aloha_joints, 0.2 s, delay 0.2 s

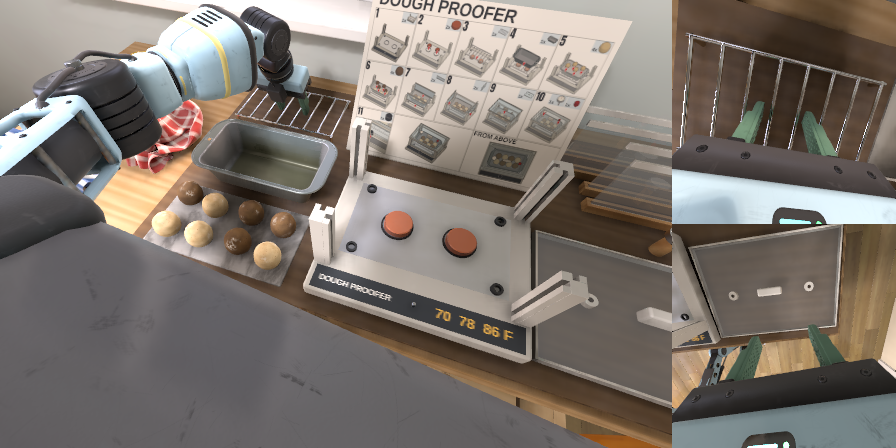R joints 108 77 -68 114 93 -100 26, 432 -412 214, 10 2 -100, 18 -98 0, 66. L joints 99 33 -77 45 72 -65 18, 719 386 36, 34 3 -94, 8 -100 0, 54. Torso joints 426. Base. Head 24 57. Camera 168 28 502, 50 22 -84, 40 -91 0
[1.733, 0.583, -1.348, 0.793, 1.257, -1.132, 0.308, 0.49, 1.879, 1.351, -1.179, 1.992, 1.618, -1.743, 0.456, 0.60, 0.426, 0.000, 0.000, 0.000, 0.416, 0.990]

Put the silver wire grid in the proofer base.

[1.733, 0.583, -1.348, 0.792, 1.257, -1.132, 0.307, 0.27, 1.879, 1.351, -1.179, 1.992, 1.618, -1.743, 0.456, 0.60, 0.426, 0.000, 0.000, 0.000, 0.415, 0.990]
